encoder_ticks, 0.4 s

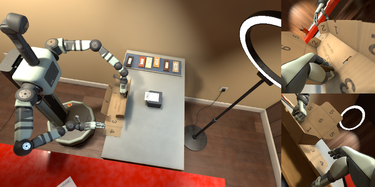R joints 74 75 60 126 -27 34 -110, 475 -233 915, 48 14 -86, 83 22 50, 81, tips 13 -11 103, 18 90 104, 4 90 106, -11 90 102. L joints 95 19 43 59 8 -41 -101, 588 97 873, 2 -2 -100, -12 99 -2, 0, tips 13 -31 103, 18 -41 104, 4 -42 104, -10 -43 102. Torso joints 771. Base. Camera 756 -631 2179, -1 50 -86, 99 14 7
2884,2901,2735,3485,1735,2430,801,81,13,-11,103,18,90,104,4,90,106,-11,90,102,3128,2262,2536,2719,2139,1579,898,0,13,-31,103,18,-41,104,4,-42,104,-10,-43,102,771,0,0,2048

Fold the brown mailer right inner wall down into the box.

2656,2785,2649,3292,1317,2230,673,81,13,-11,104,18,90,104,4,90,106,-11,90,102,3102,2253,2534,2693,2133,1567,891,0,14,-49,97,17,-35,101,4,-36,102,-10,-42,101,770,0,0,2048
